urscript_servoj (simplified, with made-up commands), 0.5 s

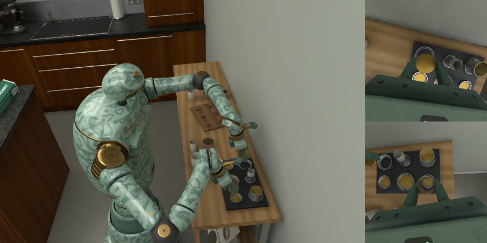R joints 71 43 -60 118 88 -105 -102, 524 -152 114, 47 18 -86, 35 -94 0, 39. L joints 107 13 -105 81 -123 89 54, 583 47 94, 29 6 -95, 18 -98 0, 47. Torso joints 309. Base. Camera 453 -898 1028, -12 78 -62, 99 10 -6
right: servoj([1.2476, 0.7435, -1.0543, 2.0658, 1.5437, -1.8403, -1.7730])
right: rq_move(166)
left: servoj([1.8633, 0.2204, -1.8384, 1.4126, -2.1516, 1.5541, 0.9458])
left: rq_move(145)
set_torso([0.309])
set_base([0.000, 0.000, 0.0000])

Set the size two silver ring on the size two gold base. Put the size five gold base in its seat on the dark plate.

right: servoj([1.2170, 0.7233, -1.0583, 2.0252, 1.4902, -1.8036, -1.8130])
right: rq_move(189)
left: servoj([1.8325, 0.2145, -1.8449, 1.3764, -2.1608, 1.5261, 0.9357])
left: rq_move(167)
set_base([0.000, 0.000, -0.0001])
